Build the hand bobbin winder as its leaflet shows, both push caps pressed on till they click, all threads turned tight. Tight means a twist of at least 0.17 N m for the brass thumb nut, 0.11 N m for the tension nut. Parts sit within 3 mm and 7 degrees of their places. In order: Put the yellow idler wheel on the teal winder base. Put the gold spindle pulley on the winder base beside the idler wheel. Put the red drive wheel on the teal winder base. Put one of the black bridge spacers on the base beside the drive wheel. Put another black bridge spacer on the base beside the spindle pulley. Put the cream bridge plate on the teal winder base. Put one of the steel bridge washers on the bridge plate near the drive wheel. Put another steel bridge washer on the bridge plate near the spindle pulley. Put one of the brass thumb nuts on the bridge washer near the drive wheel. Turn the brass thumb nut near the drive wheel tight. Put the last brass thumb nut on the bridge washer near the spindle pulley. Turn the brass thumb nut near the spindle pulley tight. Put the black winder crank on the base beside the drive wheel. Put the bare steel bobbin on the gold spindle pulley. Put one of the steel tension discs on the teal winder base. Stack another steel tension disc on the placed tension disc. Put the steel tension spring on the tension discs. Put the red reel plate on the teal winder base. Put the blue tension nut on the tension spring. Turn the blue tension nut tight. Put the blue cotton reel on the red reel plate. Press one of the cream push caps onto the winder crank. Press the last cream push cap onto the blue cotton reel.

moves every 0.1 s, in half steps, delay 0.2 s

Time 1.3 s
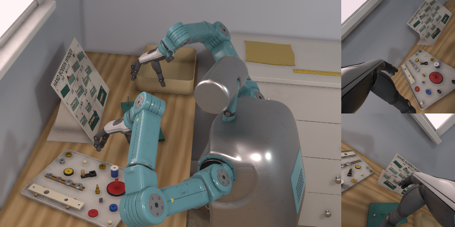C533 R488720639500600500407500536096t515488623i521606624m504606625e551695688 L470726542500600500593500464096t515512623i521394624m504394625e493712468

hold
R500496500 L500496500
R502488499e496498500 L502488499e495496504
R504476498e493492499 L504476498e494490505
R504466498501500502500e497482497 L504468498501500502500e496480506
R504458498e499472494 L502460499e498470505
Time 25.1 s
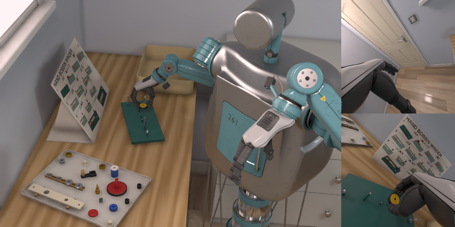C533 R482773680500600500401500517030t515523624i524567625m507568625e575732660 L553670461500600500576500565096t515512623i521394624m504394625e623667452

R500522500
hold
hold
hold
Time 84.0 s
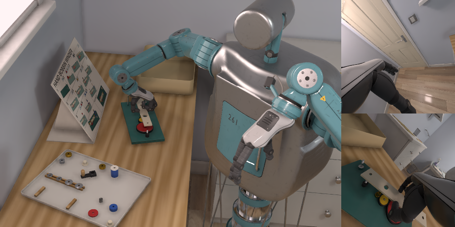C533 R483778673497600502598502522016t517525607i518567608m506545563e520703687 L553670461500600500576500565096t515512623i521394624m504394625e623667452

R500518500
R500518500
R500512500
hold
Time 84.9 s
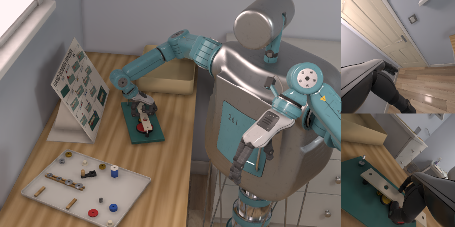C533 R483783673497600501598503521016t517525607i518567608m506545563e519704686 L553670461500600500576500565096t515512623i521394624m504394625e623667452

R498518501
R498522501t502510495i501490497
R500524500e488502495
R500516500
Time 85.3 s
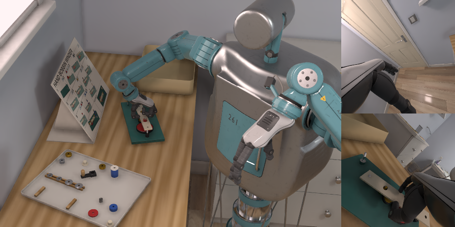C533 R483787673496600501598503521016t516525607i518566607m506545563e518705686 L553670461500600500576500565096t515512623i521394624m504394625e623667452

hold
hold
Rt500508497i501492498
Rt500503499i500497499
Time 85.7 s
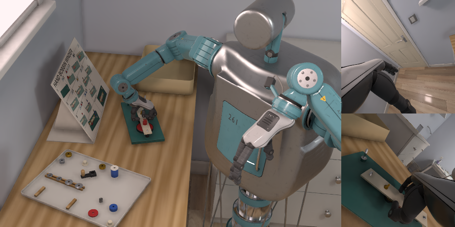C533 R483788673496600501598504522015t517526606i517567608m506545563e517705685 L553670461500600500576500565096t515512623i521394624m504394625e623667452

Rt500499500i500501500
Rt500498500
Rt500497500i500501500
Rt500497500i500502500
Rt499495500i499506500m500500502
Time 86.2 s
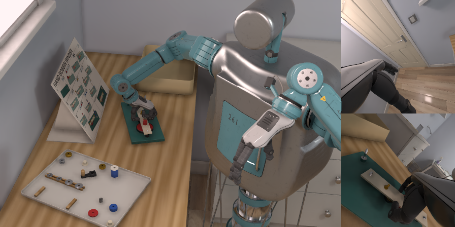C533 R483789673496600501598503522017t517525607i517568608m506545563e517705685 L553670461500600500576500565096t515512623i521394624m504394625e623667452

Rm500499506
Rt500498500m500498507
Ri500501500m500499507
R499496498m500500506
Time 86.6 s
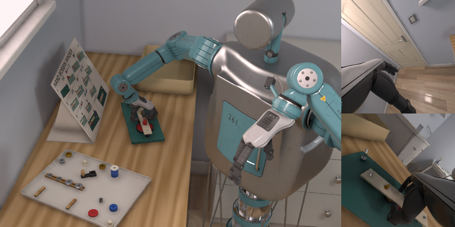C533 R483789673496600501598503521025t516519607i516574608m506544566e517705685 L553670461500600500576500565096t515512623i521394624m504394625e623667452

R498474497
R496450493
R492440482500504500500m500500501
R486442471500510500500
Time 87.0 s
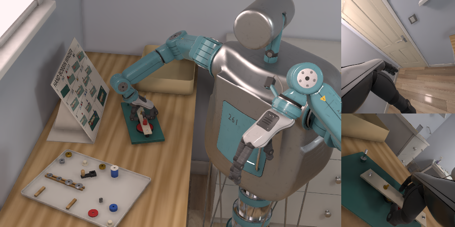C533 R482785673496600501598504521025t517519607i516574608m506543573e518703686 L553670461500600500576500565096t515512623i521394624m504394625e623667452

R480456461499522498500t499502499i500497499
R476472454499534498500t500501500i500499500
R471486445499538498500i501498499
R469494440499538498500t500501500i500500501
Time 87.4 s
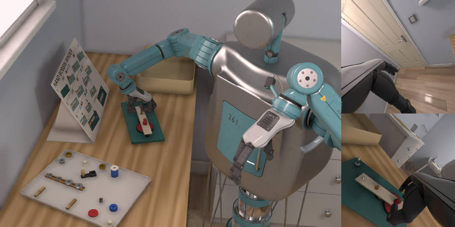C533 R480775667496600501599504514024t517520606i516574608m506543574e517703686 L553670461500600500576500565096t515512623i521394624m504394625e623667452

R466496434499538498500i500498500e455498482
R465498433500540500500i499500500e452482483
R465500433498540501500e454480482
R465500433497538499500e459490480
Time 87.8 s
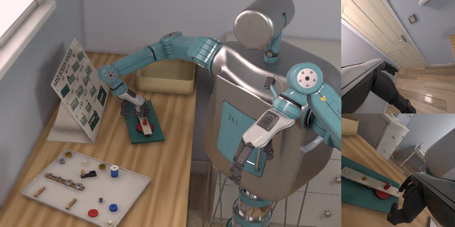C533 R474773655498600502599503486022t516521606i517572608m506543574e509704682 L553670461500600500576500565096t515512623i521394624m504394625e623667452

R465500433497538499500e465498478
R464500431498538501500e468498479
R465500433498538501500t500502500i500497500m500500499
R465500433498540501500t500501500i500499500m500500501
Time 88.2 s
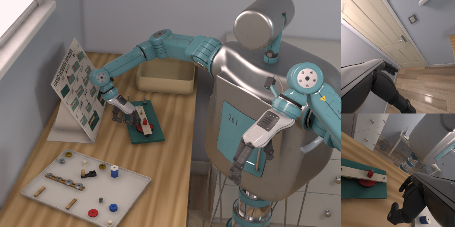C533 R465773639499600503589502455022t516521606i517572607m506543574e498701677 L553670461500600500576500565096t515512623i521394624m504394625e623667452

R463500434498540501500t500502500i500498500m500501500
R459502436498538501500m500500501
R454502439497538499500
R450500443498538501500t500499500
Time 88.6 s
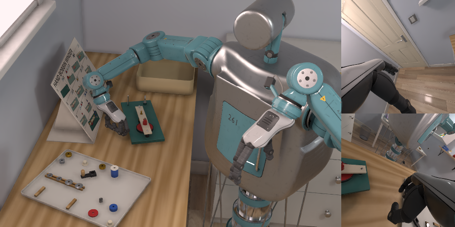C533 R458773625500600503573502432020t516523606i517571607m506544574e493703672 L553670461500600500576500565096t515512623i521394624m504394625e623667452

R446500448498538501500t501500500
R443502452498538501500
R443504452498540501500
R441506453498540501500
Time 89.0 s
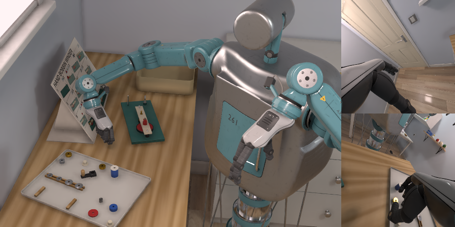C533 R447773613501600502551501414019t517523606i517570607m506543575e489710665 L553670461500600500576500565096t515512623i521394624m504394625e623667452

R440512454499538503500
R440516454499538503500
R441520453499538503500
R440524451499538503500
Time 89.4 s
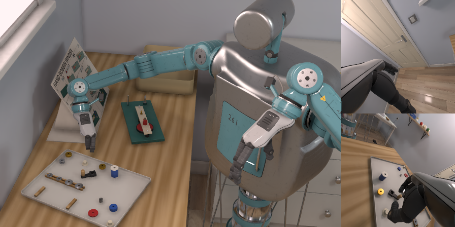C533 R436774604501600501529501404018t517524606i517570607m506543575e486715658 L553670461500600500576500565096t515512623i521394624m504394625e623667452

R440526454499538503500
R440526454499540503500
R440526454501540502500
R442528454501538502500
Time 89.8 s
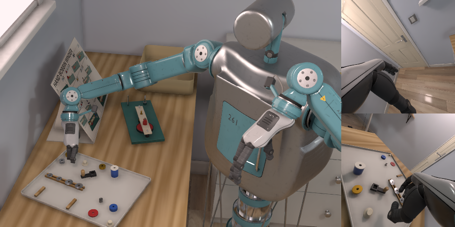C533 R423779594501600501501501400018t517524606i517570607m506543575e483720647 L553670461500600500576500565096t515512623i521394624m504394625e623667452

R453530462499530503500
R466530473499522503500
R482520487501512502500
R494508497
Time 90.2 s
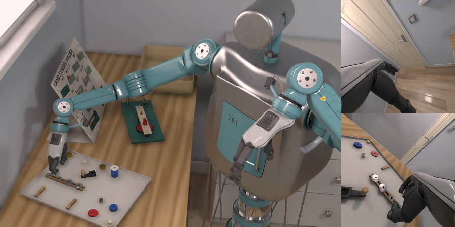C533 R411786584501600500473500404018t517524606i517570607m506543575e479722631 L553670461500600500576500565096t515512623i521394624m504394625e623667452

hold
R500502500498500501500
hold
R500500500
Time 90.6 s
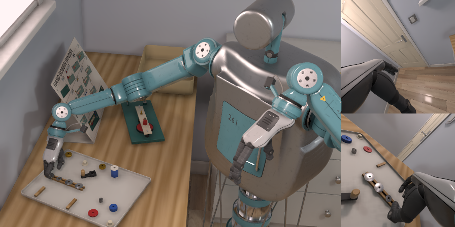C533 R409787583500600500470501405018t517524606i517570607m506543575e478722630 L553670461500600500576500565096t515512623i521394624m504394625e623667452

R504506500
R512518498
R516528496500502500500
R510530497
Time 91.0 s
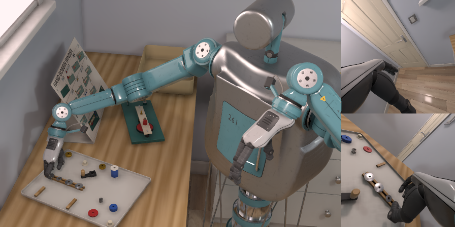C533 R410788583500600500470500405018t517524606i517570607m506543575e479723630 L553670461500600500576500565096t515512623i521394624m504394625e623667452

R504526500
hold
hold
hold
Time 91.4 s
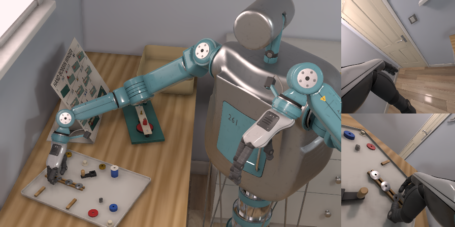C533 R412793582500600500469500405018t517524606i517570607m506543575e480725629 L553670461500600500576500565096t515512623i521394624m504394625e623667452

Rt500505500i500495500
hold
hold
Ri500495500
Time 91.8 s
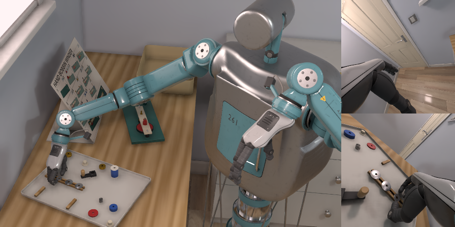C533 R412794582500600500469500405014t517527606i517567608m506543574e480725629 L553670461500600500576500565096t515512623i521394624m504394625e623667452

Rt500501500i500495500
Rt500502500
Rt501503500i501495500
Rt501503500i501495500
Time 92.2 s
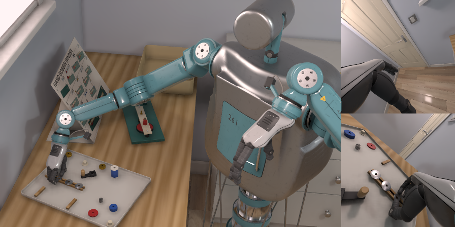C533 R412794582500600500469500405009t517529606i518562608m506543574e480725629 L553670461500600500576500565096t515512623i521394624m504394625e623667452

Rt500503500i500495500
Rt500501499i500498499m500500499
Rt500503498i501497497m500500497
Ri501497497
Rt500504498i501495498m500500497
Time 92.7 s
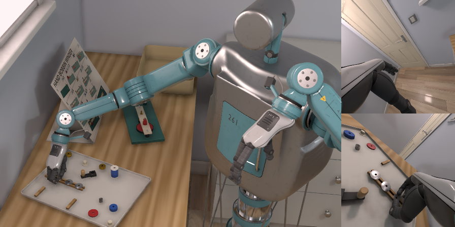C533 R412794582500600500469500405007t518530607i518560609m506543574e480725629 L553670461500600500576500565096t515512623i521394624m504394625e623667452

Rm500500497
hold
Rm500500497
hold
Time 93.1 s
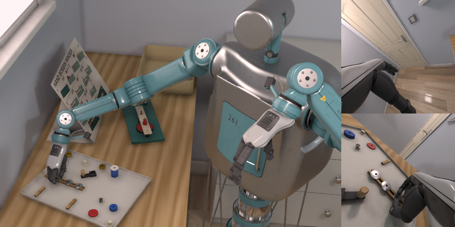C533 R412794582500600500469500405006t518531607i518561609m506543570e480725629 L553670461500600500576500565096t515512623i521394624m504394625e623667452

R500500500m500500497
R500494500
R501484502500498500500
R511470512500496500500i501494497m500501498
R525460525500492500500
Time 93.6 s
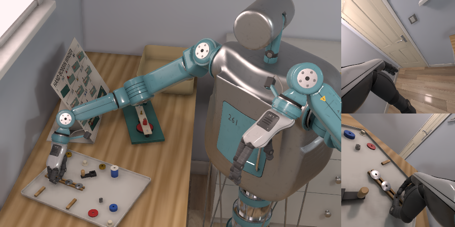C533 R412793582500600500469500405006t518531607i518561609m506544566e480725630 L553670461500600500576500565096t515512623i521394624m504394625e623667452

R548456544500484500500e521486587
R563452559500478500500e527474602
R573450565500476500500
R577452567499474498500
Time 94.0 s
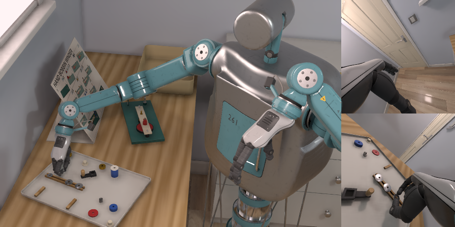C533 R417786587500600500475500403007t518531607i518561609m506544565e483724642 L553670461500600500576500565096t515512623i521394624m504394625e623667452

R579460571499472498500
R580470574499472498500
R583484575501472497500
R583494575501470497500
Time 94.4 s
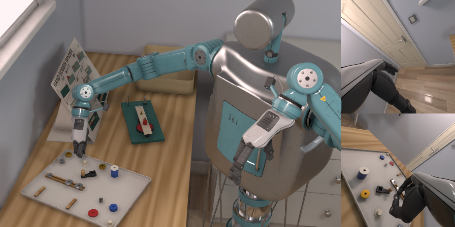C533 R435775603499600500496500400007t518531607i518561609m506545565e493711668 L553670461500600500576500565096t515512623i521394624m504394625e623667452

R583500575499470498500
R582502578499470498500
R583504579502472499500
R583506579502472499500
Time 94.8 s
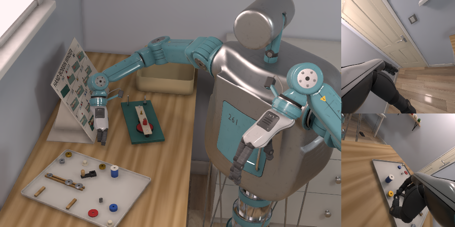C533 R453774619499600500517500401007t518531607i518561609m506545565e505707679 L553670461500600500576500565096t515512623i521394624m504394625e623667452

R582512578502472499500
R581518576501472497500
R579520575501472497500e572512515
R574522571500474500500e572522506
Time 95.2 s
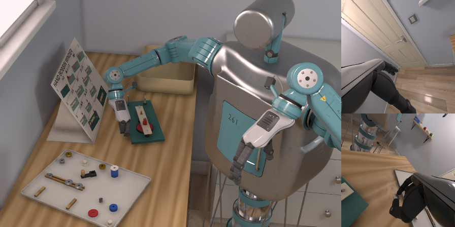C533 R468775633499600500534500406007t518531607i518561609m506545565e517709684 L553670461500600500576500565096t515512623i521394624m504394625e623667452

R558524555500480500500e558528497
R539526538502486499500e537520496
R520518519
hold
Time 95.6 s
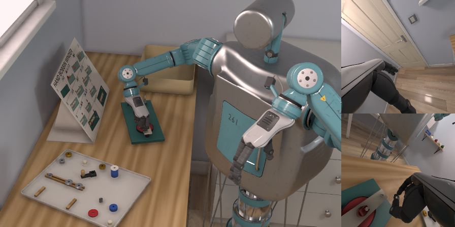C533 R484780647499600500552500414007t518531607i518561609m506545565e533713685 L553670461500600500576500565096t515512623i521394624m504394625e623667452

hold
hold
R506502503500516500500
R514502504500532500500
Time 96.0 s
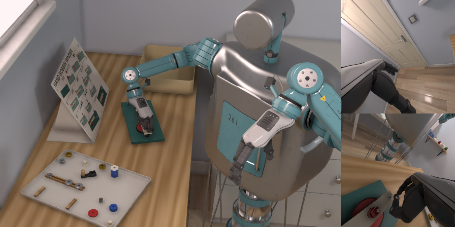C533 R486781649500600500553500415007t518531607i518561609m506545565e534713685 L553670461500600500576500565096t515512623i521394624m504394625e623667452

R521502504500538500500e561526486
R518502504500538500500e563530481
R518502504500538500500e559522483
R518502504500540500500e558508488
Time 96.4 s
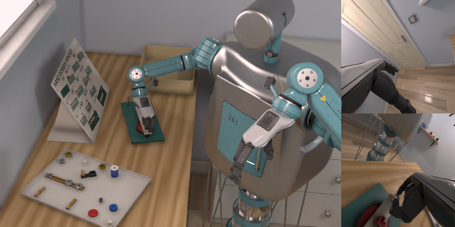C533 R489782649500600500531500405007t518531607i518561609m506545565e545718683 L553670461500600500576500565096t515512623i521394624m504394625e623667452

R519502505500538500500e557506487
R519502505500538500500e558516477
R516504505500538500500e557528466
R513508502500534500500e549526465
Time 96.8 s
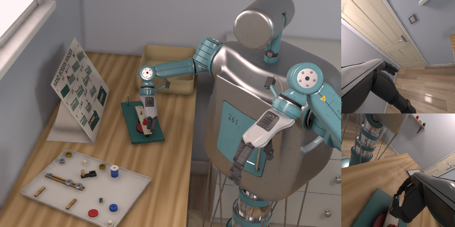C533 R492782650500600501506501400007t518531607i518561609m506545565e554719681 L553670461500600500576500565096t515512623i521394624m504394625e623667452

R510520501500522500500e528516477
R505528502
R500522500
R496508497
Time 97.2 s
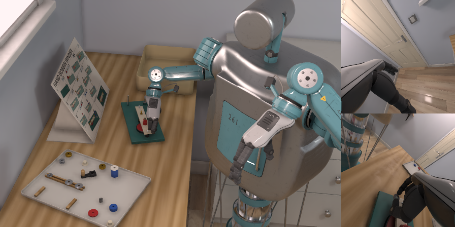C533 R495785651500600500486501401007t518531607i518561609m506545565e563723675 L553670461500600500576500565096t515512623i521394624m504394625e623667452

R495502498
R495498498
R498484501
R498468501
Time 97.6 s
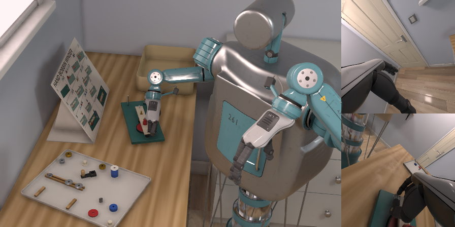C533 R494787651500600501486501401007t518531607i518561609m506545565e563725674 L553670461500600500576500565096t515512623i521394624m504394625e623667452

R482472501
R462484501
R453492501
R459496500
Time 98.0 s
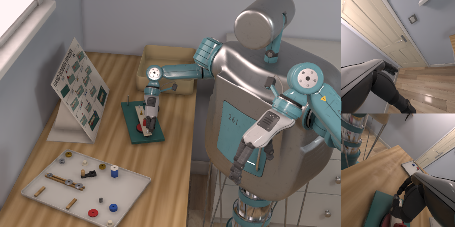C533 R492782651500600501486501401007t518531607i518561609m506545565e562723676 L553670461500600500576500565096t515512623i521394624m504394625e623667452

R477498499
R493500499
hold
hold
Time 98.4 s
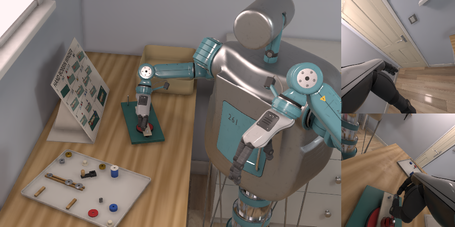C533 R485781651500600500486501401007t518531607i518561609m506545565e554724678 L553670461500600500576500565096t515512623i521394624m504394625e623667452

R512508500496500497500
R521516500494500497500
R516514500495500496500
R507506501
hold
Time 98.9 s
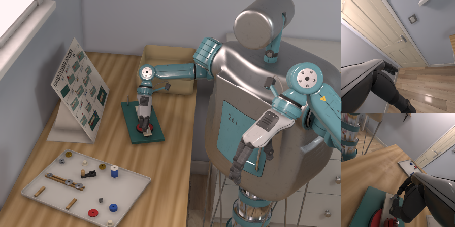C533 R487783651502600498486498401007t518531607i518561609m506545565e556725677 L553670461500600500576500565096t515512623i521394624m504394625e623667452

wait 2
R499502498
R498508497
R499516498
R500520500
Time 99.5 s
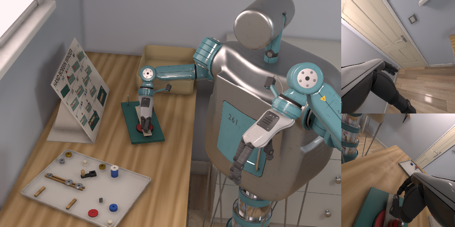C533 R488784651503600498486498401007t518531607i518561609m506545565e555725677 L553670461500600500576500565096t515512623i521394624m504394625e623667452

R500514500
hold
hold
hold
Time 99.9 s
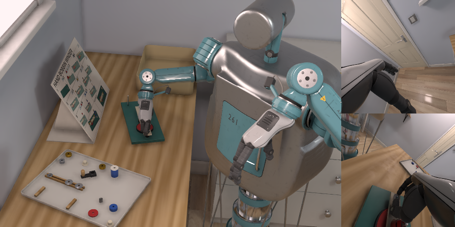C533 R488787650503600497486498401007t518531607i518561609m506545565e555726676 L553670461500600500576500565096t515512623i521394624m504394625e623667452

Rt500502499i500497498
Rt500499500i500499500
Ri500501500
Rt500498500i500502500
Rt500497500i500503500
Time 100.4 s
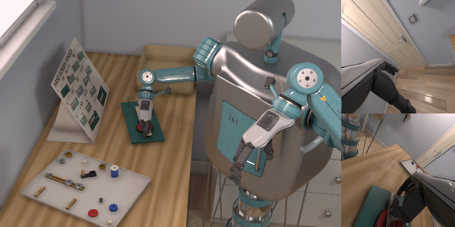C533 R488787650503600498486498401007t518530607i518561609m506545565e555726676 L553670461500600500576500565096t515512623i521394624m504394625e623667452

Rt499494500i499508500m500499504
Rt499496500i499506499m500500506
Rm500500506
Rm500500506
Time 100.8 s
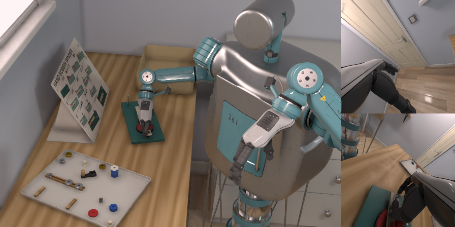C533 R488787650503600498486498401014t517526607i518566609m506544566e555726676 L553670461500600500576500565096t515512623i521394624m504394625e623667452

hold
R494492497500502500500t500501499
R482474489500504500500m500500501
R463464475501506502500
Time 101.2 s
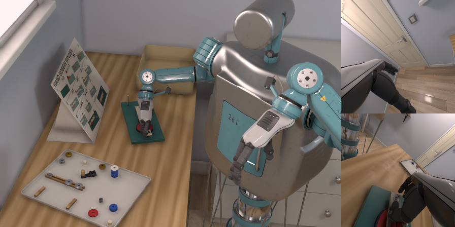C533 R488787650503600498486498401016t517525607i517568608m506544573e555726676 L553670461500600500576500565096t515512623i521394624m504394625e623667452

R442464457501510502500
R426474445500514500500t500499500
R416486439500516500500
R412496437500516500500
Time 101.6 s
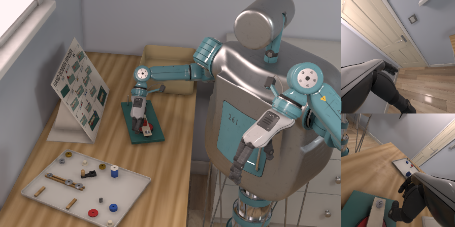C533 R478780644502600498480498402015t517526606i517568608m506544574e550726677 L553670461500600500576500565096t515512623i521394624m504394625e623667452

R412498437501516502500
R415498438501516502500
R415498438501516502500
R412500437501516502500
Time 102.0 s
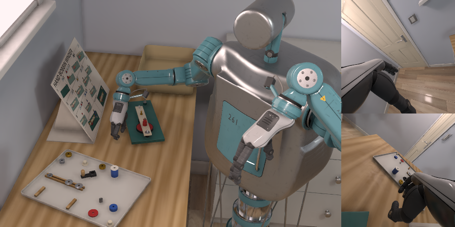C533 R458779629502600499467499405016t517525606i517568608m506544574e530731673 L553670461500600500576500565096t515512623i521394624m504394625e623667452

R412500437499516503500
R414500436499516503500i500501500
R414500436501516502500e428510444
R412504437501518502500
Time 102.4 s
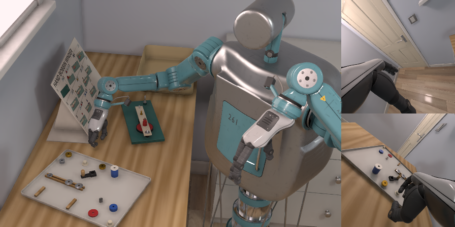C533 R439779616501600499457500410016t517525606i517568608m506544574e512732665 L553670461500600500576500565096t515512623i521394624m504394625e623667452

R414508436500518500500
R415512438501516502500
R415518438499516503500
R416522437499514503500
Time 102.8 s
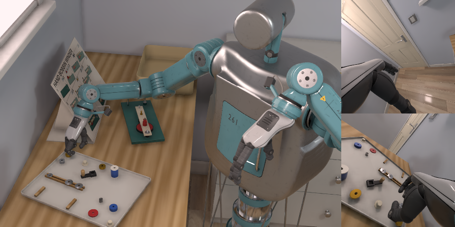C533 R423780604502600500447501415017t517525606i517569608m506544574e501733654 L553670461500600500576500565096t515512623i521394624m504394625e623667452

R420520439501514502500
R434520448501512502500
R453524462501510502500
R474524478
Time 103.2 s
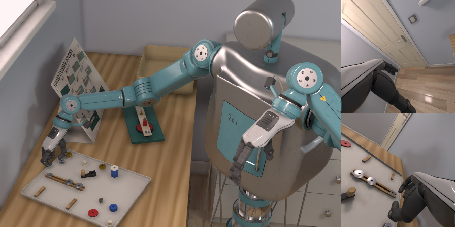C533 R406784592501600500438501421017t517525606i517569608m506544574e487731636 L553670461500600500576500565096t515512623i521394624m504394625e623667452

R490514490
hold
hold
R509512492
